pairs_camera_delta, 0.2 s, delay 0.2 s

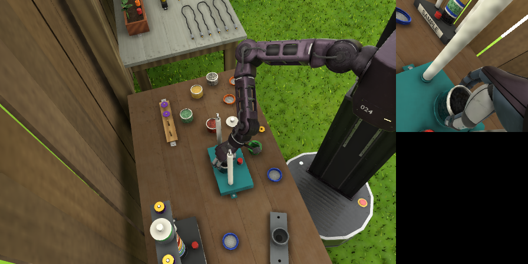R 107 124 1136, 6 53 85, -89 42 -20, 51, tips 12 5 104, 20 68 105, 5 69 105, -9 36 47, -18 35 43. Base. Camera 1099, -10 -54 -83

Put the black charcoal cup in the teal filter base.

position x=-2 y=-5 z=-6 rotation rx=+0.2 ry=+0.2 rz=-0.1 grip=-15 thumb thumb_x=+1 thumb_y=+15 thumb_z=-1 index index_x=+0 index_y=-5 index_z=+0 middle middle_x=+0 middle_y=-6 middle_z=+0 ring ring_x=+0 ring_y=-1 ring_z=+0 little little_x=+0 little_y=+0 little_z=+0
